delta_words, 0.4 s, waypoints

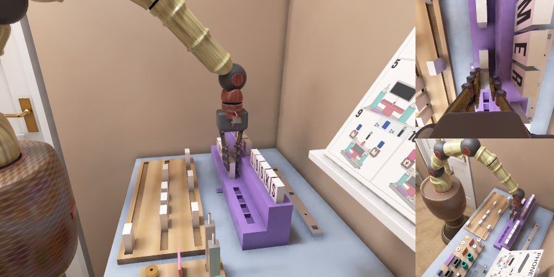R 70 395 755, 0 100 0, 99 0 13, 17. Base. Camera 1303, -1 38 93, 100 2 0

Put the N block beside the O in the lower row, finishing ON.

R down 13 tipaway 0 close 5
